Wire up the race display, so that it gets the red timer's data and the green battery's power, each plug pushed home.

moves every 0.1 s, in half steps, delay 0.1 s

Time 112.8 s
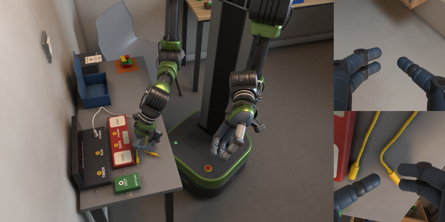C547 R475732420504600496574500567022t500480630i512519631m488519631e498695517 L531652356453549426528429435022t500520645i512481647m488481647e577700462

R527492482498438500500
R520494489498454500500
R511496496498474500500
hold
R502498502
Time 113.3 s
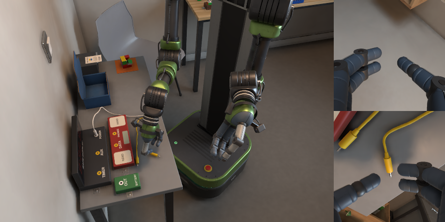C547 R480731417505600497544500590022t500480630i512519631m488519630e498695517 L531652356453549426528429435022t500520645i512481647m488481647e577700462

hold
hold
R500508502500498500500
R498520502500496500500
R494536501502492500500
R494544501502492500500
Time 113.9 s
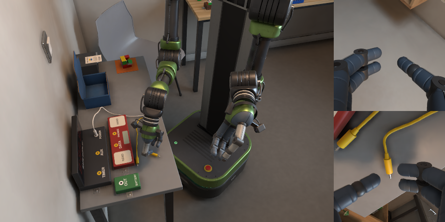C547 R480733417506600497542500591022t500480630i512519631m488519631e498695518 L531652356453549426528429435022t500520645i512481647m488481647e577700462

R496544499500492500500
R500538500
R500532502
R500526502500500500500
R500516502
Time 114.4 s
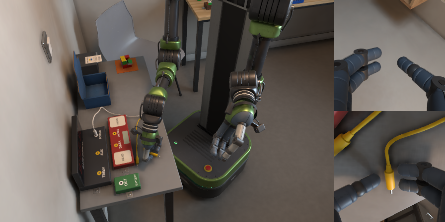C547 R479742416506600498538500592022t500480629i512519631m488519630e498695519 L531652356453549426528429435022t500520645i512481647m488481647e577700462

hold
R501508504
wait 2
Rt500502501i500496500m500496500
Rt500503501m500495500
Ri500496500
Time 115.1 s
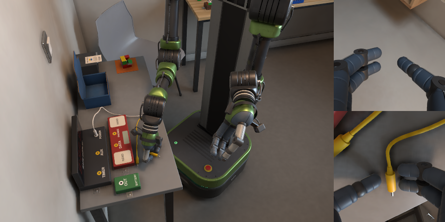C547 R479742416505600497538501592020t500481628i512518630m488519630e498695519 L531652356453549426528429435022t500520645i512481647m488481647e577700462

Rt500503501i500496500m500495500
Rt500503501i500496500m500495500
Rt500503501i500496500m500495500
Rt500503502i500496501m500495500
Rt500498502i500496501m500501500
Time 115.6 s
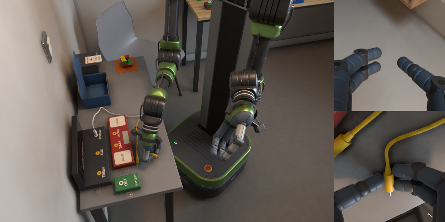C547 R479742416505600497538501592009t500486628i512512630m488511631e498695518 L531652356453549426528429435022t500520645i512481647m488481647e577700462

Rt500499501i500501500m500499499
Rt500503498i500498498m500496497
Rt500508496i500496497m500493496
Rt500510494i500493496m500492496
hold
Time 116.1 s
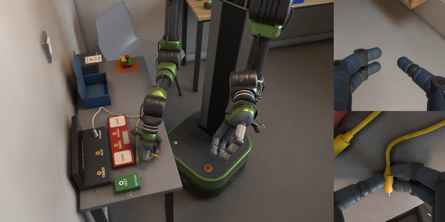C547 R479742416505600497538500592006t500487627i512510629m488510630e498695518 L531652356453549426528429435022t500520645i512481647m488481647e577700462

Rt500508496m500492496
hold
hold
R501494504
R501478504
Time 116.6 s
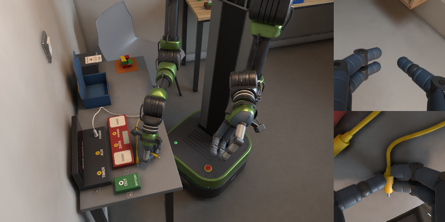C547 R479743416506600498538500592005t500488627i512510629m488509630e498695518 L531652356453549426528429435022t500520645i512481647m488481647e577700462

R499450504500502500500
R500420502500504500500
R500394502500506500500
R498382502500508502500
R485396506501510516500
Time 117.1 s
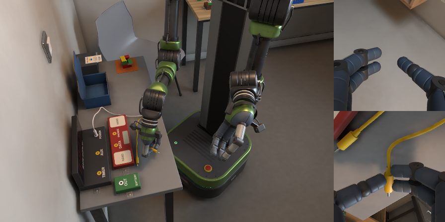C547 R479732416506600498540500592005t500488627i512510629m488510630e498695517 L531652356453549426528429435022t500520645i512481647m488481647e577700462

R466422509503510535500
R447456514507512556500
R434482518512512569500
R430500519517510575500
R428506521520508578500
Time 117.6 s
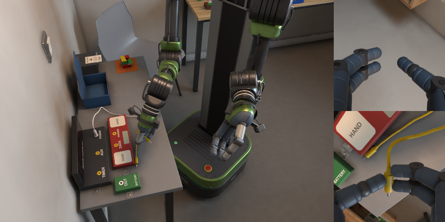C547 R471717418479598501546509588005t500488627i512510629m488510630e499694514 L531652356453549426528429435022t500520645i512481647m488481647e577700462

R428508519526504579500
R430508519530502578500
R432508518535500574500
R435508516537500573500
R435508516541498571500
